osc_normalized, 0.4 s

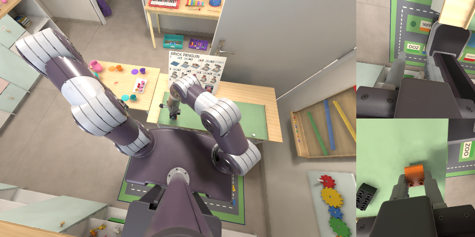R 333 97 46, 0 0 -100, -100 -5 0, 30. L 232 389 208, 0 0 -100, 0 -100 0, 36. Base. Camera -3 12 898, 36 6 -93, 16 -99 0

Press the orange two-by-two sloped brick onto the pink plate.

[0.265, -0.315, 0.227, 0.013, -0.007, 0.693, 0.56, 0.000, 0.000, 0.000, 0.000, 0.000, 0.000, 0.24, 0.000, 0.000, 0.000]
